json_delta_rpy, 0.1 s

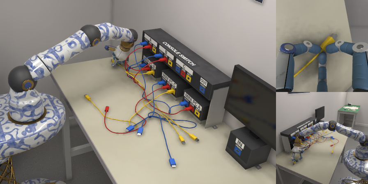R 634 322 5, -6 50 -87, 80 54 25, 10, tips 0 -11 132, 15 9 130, -8 6 131. Base. Camera -131 -1223 909, 43 72 -53, 88 -47 7

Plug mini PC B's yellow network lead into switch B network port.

{"arm": {"position": {"x": 0.5, "y": -0.3, "z": 4.1}, "grip": 0.00, "middle": {"middle_x": 1.5, "middle_y": -0.8, "middle_z": 0.1}}}
